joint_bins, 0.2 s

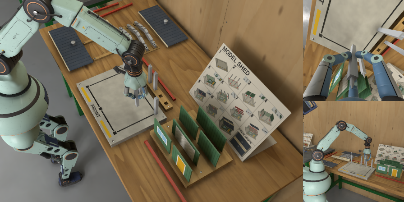R joints 39 30 88 6 56 -46, 422 -338 138, 1 0 -100, 100 7 1, 12, tips 0 -14 146, 12 7 146, -12 6 146. Torso joints 285. Base. Camera 107 -1098 1218, 27 53 -81, 89 -45 0

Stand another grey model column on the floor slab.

142 117 150 130 118 111 1 128 128 128 128 128 128 128 128 128 128 128 128 128
